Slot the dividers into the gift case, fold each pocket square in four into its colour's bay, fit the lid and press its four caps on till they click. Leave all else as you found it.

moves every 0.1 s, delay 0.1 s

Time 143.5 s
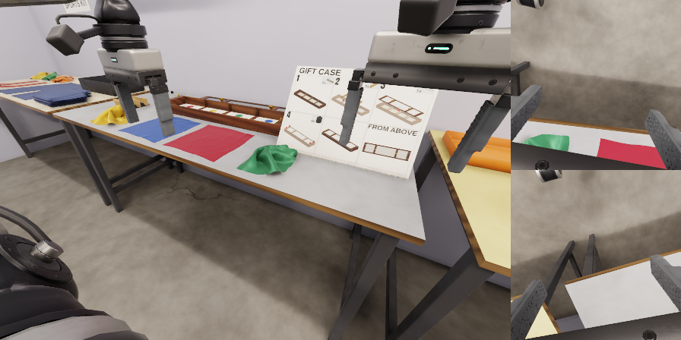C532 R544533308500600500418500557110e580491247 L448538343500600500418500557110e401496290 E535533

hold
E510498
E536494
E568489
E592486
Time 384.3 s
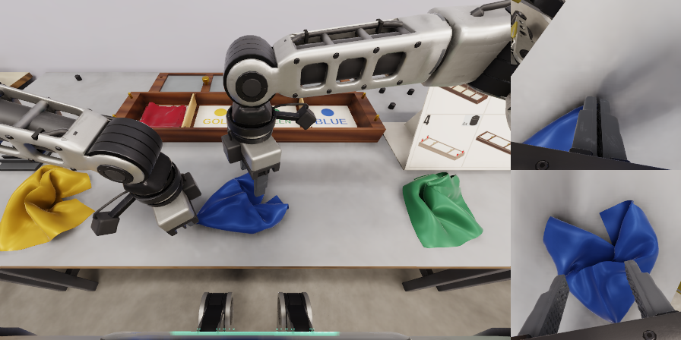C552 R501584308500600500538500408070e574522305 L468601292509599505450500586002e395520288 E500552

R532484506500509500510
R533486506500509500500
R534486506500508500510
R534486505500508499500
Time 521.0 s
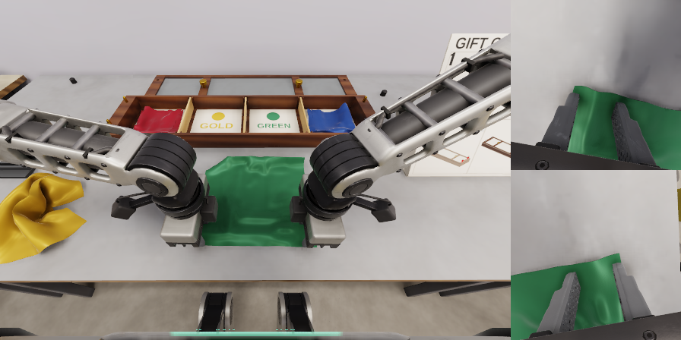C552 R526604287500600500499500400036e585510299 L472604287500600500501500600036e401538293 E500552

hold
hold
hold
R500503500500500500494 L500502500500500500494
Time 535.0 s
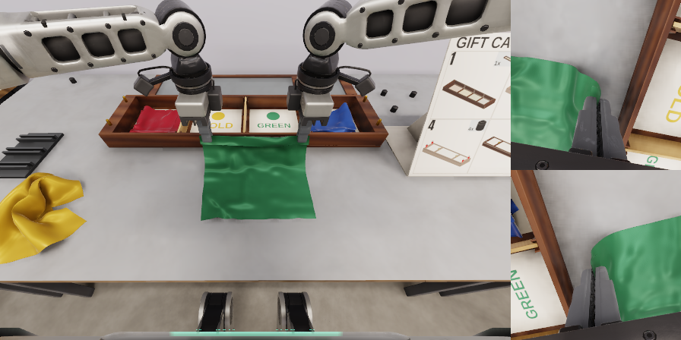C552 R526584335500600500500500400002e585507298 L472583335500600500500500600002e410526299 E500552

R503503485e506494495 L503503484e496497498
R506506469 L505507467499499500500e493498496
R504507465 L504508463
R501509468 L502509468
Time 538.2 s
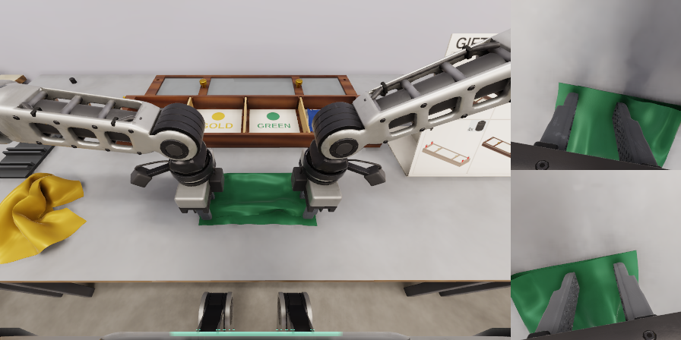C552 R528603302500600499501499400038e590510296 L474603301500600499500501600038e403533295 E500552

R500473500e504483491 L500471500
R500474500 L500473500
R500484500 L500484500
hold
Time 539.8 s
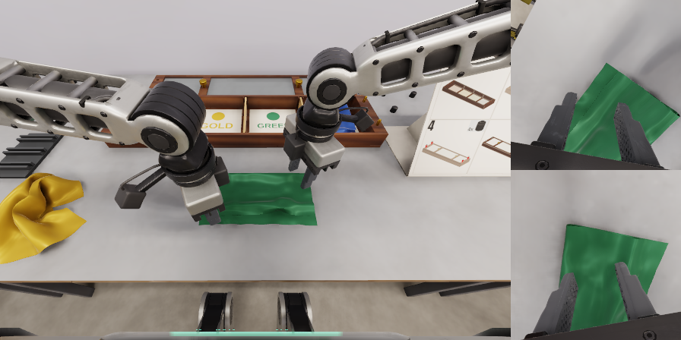C552 R522591315497600498546500411041e588509297 L480591293502600501454500589041e407529297 E500552

R489501511500484501500 L511501494500485499500
R489501510500485501500e488503506 L511501495501484499500
R489501509499485501500e488502506 L511501496501484499500
R489501508499485501500 L512501496501485499500
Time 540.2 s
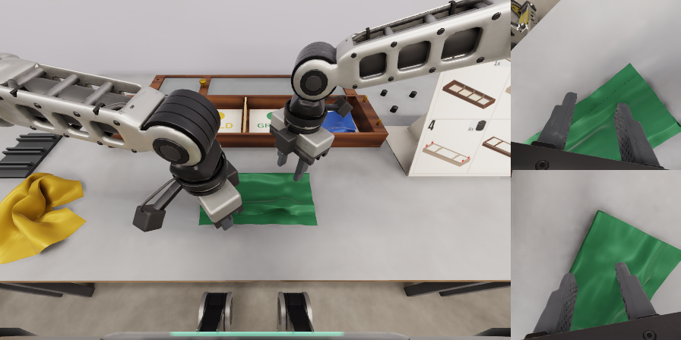C552 R518592319497600496566500425041e583510300 L484592290503600503434500575041e412530300 E500552

R488502507500485501500 L512502498501485499500
R488502506500484501500 L512502499500484499500
R488502505499484500500 L512502500500484499500
R488503503499485500500 L512502501501485499500
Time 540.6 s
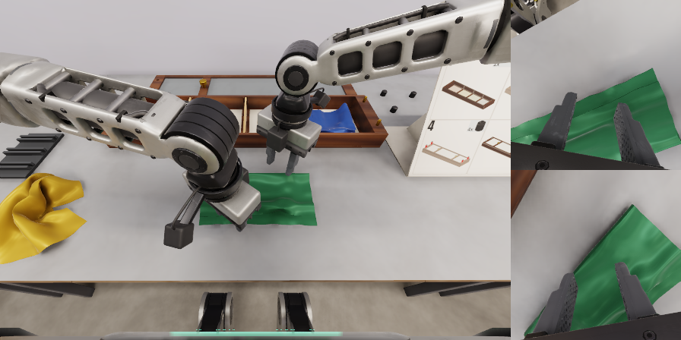C552 R512593322497600494582499443041e578514303 L490593290503600505418500557041e418531302 E500552

R488502503500485501500 L512502502501485499500
R489503502500485501500 L511503503501485499500
R489503501499485501500 L511504504501484500500
R490504500499485500500e489503503 L511504505501484500500e514500503
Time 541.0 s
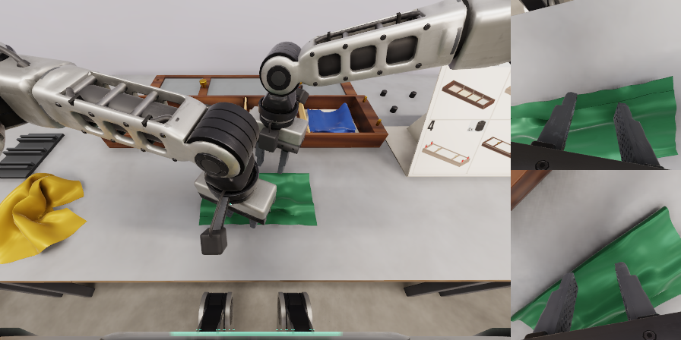C552 R507594323497600493593500463041e574517304 L495594291503600507407500536041e423533304 E500552

R490505499499484500500e488502503 L510504506501485500500
R490504499499484500500 L509504506501485499500
R491504498499485500500 L509505507501485499500
R492505497499485500500 L509505508501485500500
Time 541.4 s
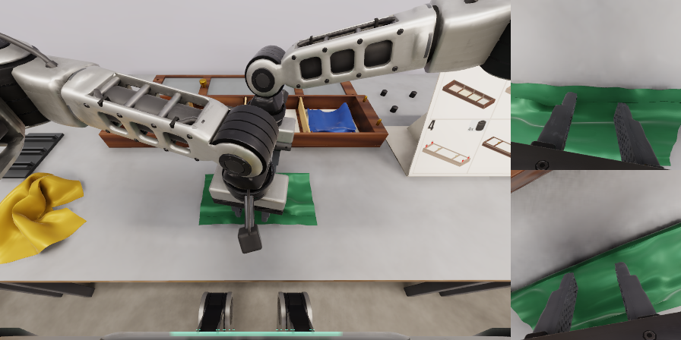C552 R503596322499600490599499487041e568518306 L499596294501600509401500513041e428534305 E500552

R493506496499486501500 L508505507502486500500
R496504498500491501500 L504504505501491500500
R498501499500497500500 L501502501500497500500
L500500500
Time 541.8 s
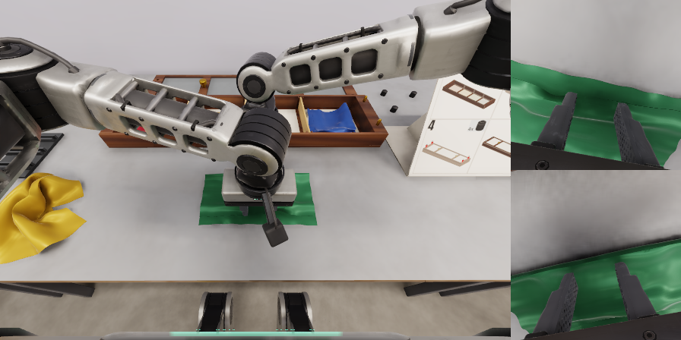C552 R501597321500599490600500501041e566520307 L501597296500599510400500499041e431535306 E500552

hold
L500500500
R501504500 L500503500
R501508500 L499507501
R501509499 L500509502
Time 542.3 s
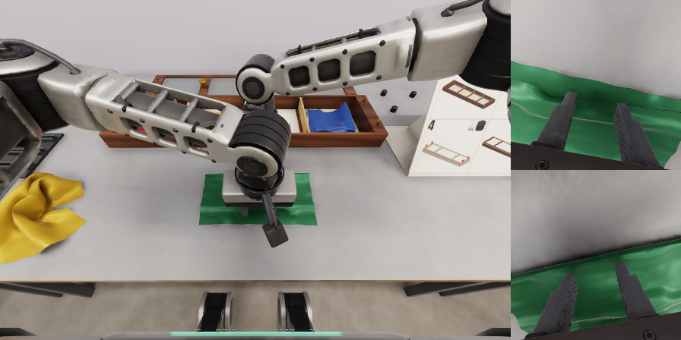C552 R501599321500599489600500500041e566521307 L501599296500599510400500500041e431536306 E500552

R500508499 L500509502
R500508500 L500507500
R500507500 L500506500
R500506500500500500497 L500506500
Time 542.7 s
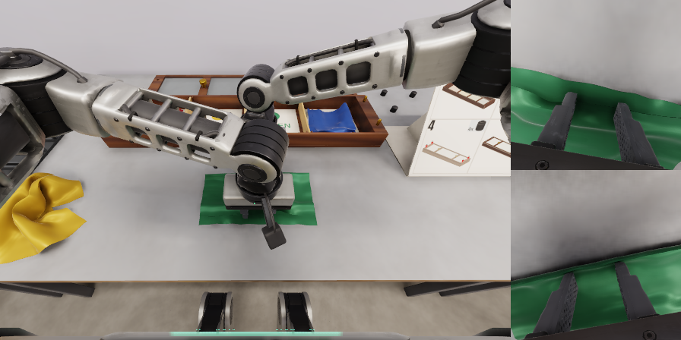C552 R501602321500599489600500500041e566523307 L501602297500599510400500499041e431538306 E500552

R500506500 L500506500
R500504500500500500490 L500504500
L500502500500500500497
R500502500500500500510 L500502500500500500496
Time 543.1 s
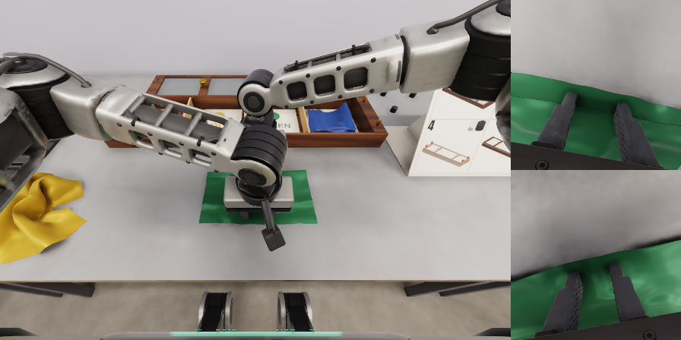C552 R501604321500599490600500500030e566524307 L501603297500599510400500500038e431539306 E500552

R501502500500500500504e499498500 L500502500500500500496
Re499498500
hold
hold
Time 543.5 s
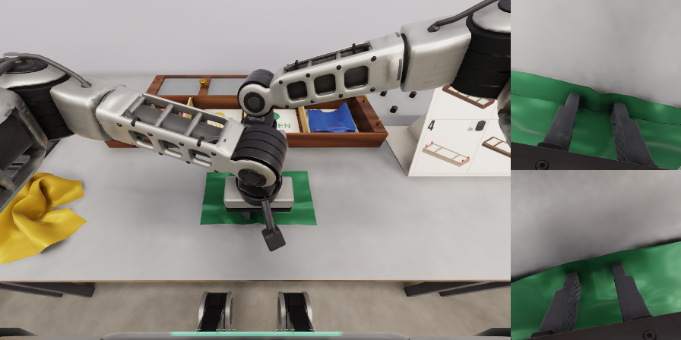C552 R501604321500599490600500500035e566523307 L501603297500599510400500500034e431539306 E500552

R500502500500500500493 L499502500500500500494
hold
hold
hold
R500502500499500500494 L500502500500500500494
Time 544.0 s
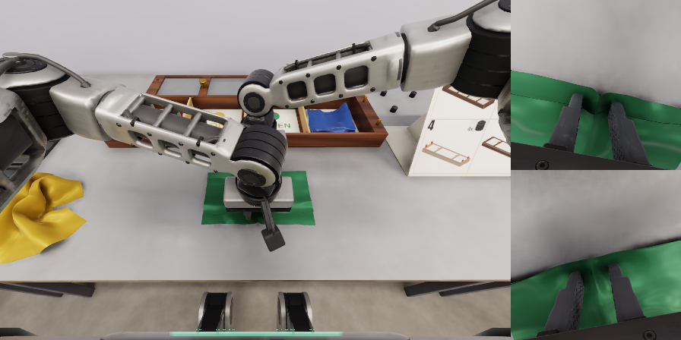C552 R501604321500600490600500500028e566523307 L501603297500599510400500500028e431539306 E500552

hold
hold
hold
R500502499500500500494 L500502500500500500494
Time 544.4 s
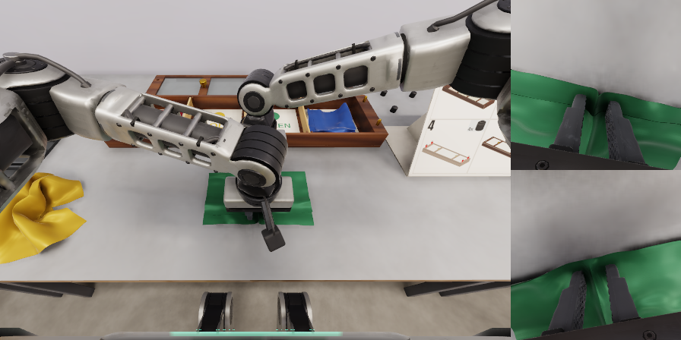C552 R501604321500599490600500500023e566523307 L501603297500599511400500500023e431539306 E500552

hold
hold
hold
R500502500499500500494 L500502500500500500494
hold
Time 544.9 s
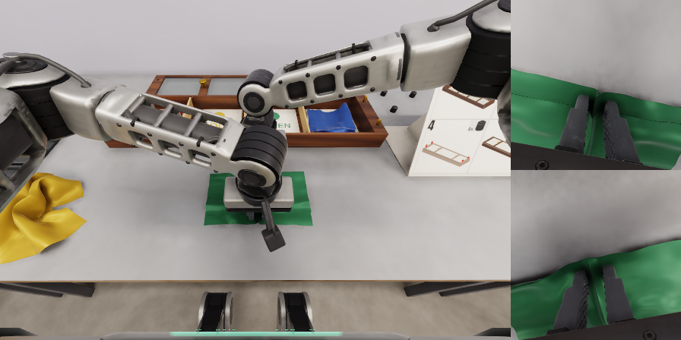C552 R501604321500599490600500500011e566523307 L501603297500599511400500500011e431539306 E500552

hold
hold
R500502500500500500496 L499502500500500500496
hold
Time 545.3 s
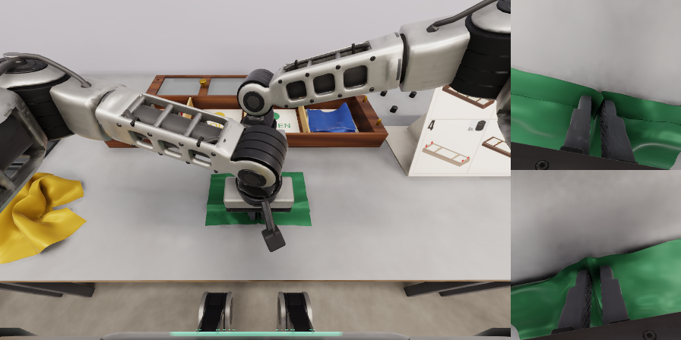C552 R501604321500599489600500500006e565523307 L501603297500599511400500500006e431539306 E500552

hold
hold
R500502500500500500495 L499502500500500501495
hold
hold
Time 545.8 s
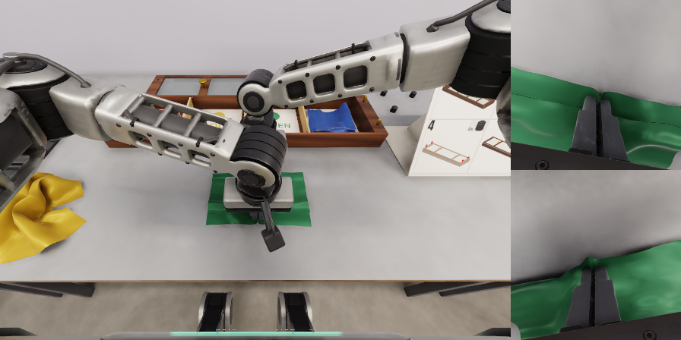C552 R501604321500599490600500500002e565523307 L501603297500599511400500500002e431539306 E500552

hold
R501501500 L500501500
R501500500 L500500500
R500499500
R500498500 L500498500
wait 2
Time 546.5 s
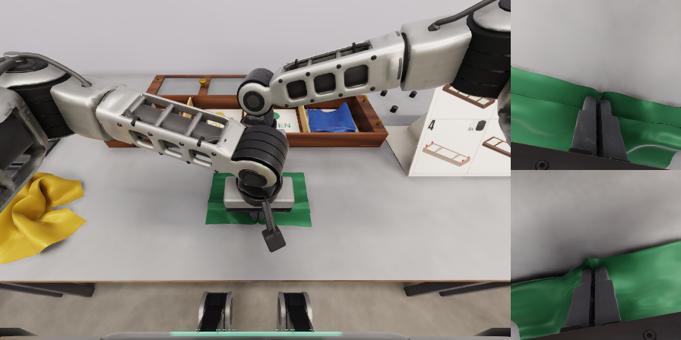C552 R501603321500599490600500500002e566523307 L501603297500599511400500500002e431538306 E500552

hold
hold
R500495500 L500495500
R500489500 L500489500
R500487500 L500487500
